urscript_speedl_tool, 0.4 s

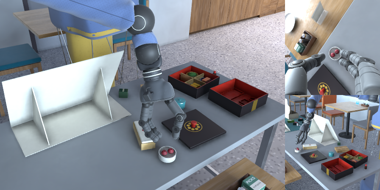R 74 561 689, 22 90 -37, -87 35 33, 43, tips 0 -33 177, 15 32 178, -15 32 178. Camera 653, 0 52 85, 100 0 0

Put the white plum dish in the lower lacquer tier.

speedl(in_tool([0.002, -0.002, 0.018, -0.21, -0.15, 0.00]), a=5)
rq_move(183)
set_thumb([0.000, 0.000, 0.000])
set_index([0.000, 0.000, 0.000])
set_middle([0.000, 0.000, 0.000])
